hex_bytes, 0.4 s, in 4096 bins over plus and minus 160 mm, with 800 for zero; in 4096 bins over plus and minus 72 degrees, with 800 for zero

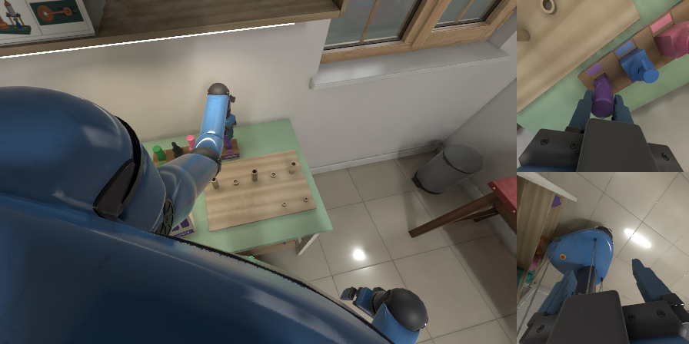R 304 760 -13, 0 100 0, 82 0 -57, 94. L -143 762 647, 0 100 -1, -83 1 55, 35. Base. Head 30 59. Camera 891, 0 86 51, 100 0 0

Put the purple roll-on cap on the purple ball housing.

8008008008008008000007FE801880800800800B62800800800800800
